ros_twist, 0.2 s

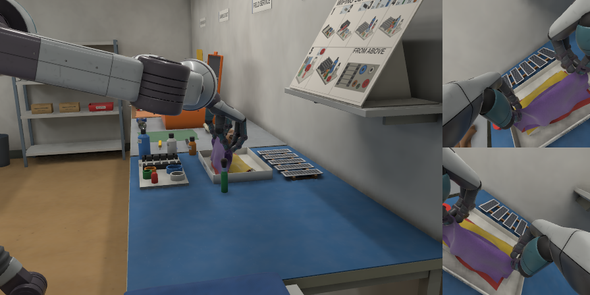R 765 230 111, -2 0 -100, 100 9 -2, 0, tips 21 47 152, 30 65 154, 6 65 154. L 754 420 110, -2 0 -100, -100 2 2, 0, tips 22 -47 152, 30 -67 155, 6 -68 154. Base. Camera 512 -1118 455, 16 96 -25, 99 -17 -2

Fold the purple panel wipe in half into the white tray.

right_twist: {linear: {x: 0.040, y: 0.001, z: -0.029}, angular: {x: -0.01, y: 0.01, z: 0.00}}
right_gripper: {position: 0.000}
right_thumb: {thumb_x: 0.000, thumb_y: 0.000, thumb_z: 0.000}
right_index: {index_x: 0.000, index_y: 0.000, index_z: 0.000}
right_middle: {middle_x: 0.000, middle_y: 0.000, middle_z: 0.000}
left_twist: {linear: {x: 0.034, y: 0.000, z: -0.034}, angular: {x: 0.00, y: 0.00, z: 0.00}}
left_gripper: {position: 0.000}
left_thumb: {thumb_x: 0.000, thumb_y: 0.000, thumb_z: 0.000}
left_index: {index_x: 0.000, index_y: 0.000, index_z: 0.000}
left_middle: {middle_x: 0.000, middle_y: 0.000, middle_z: 0.000}
cmd_vel: {linear: {x: 0.000, y: 0.000}, angular: {z: 0.00}}
